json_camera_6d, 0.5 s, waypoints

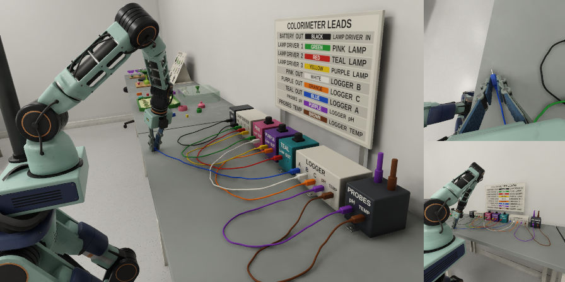R -243 20 1385, -20 76 61, 76 -27 59, 13. Base. Camera 1266, -7 -94 -33
{"arm": {"position": [-0.243, 0.020, 1.385], "rotation": [-0.613, -0.589, 0.526, 0.763, -0.269, 0.588], "gripper": 0.013}, "base": [0.000, 0.000, 0.000]}

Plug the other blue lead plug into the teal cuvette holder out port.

{"arm": {"position": [-0.243, 0.007, 1.380], "rotation": [-0.606, -0.589, 0.535, 0.770, -0.266, 0.579], "gripper": 0.000}, "base": [0.000, 0.000, 0.000]}
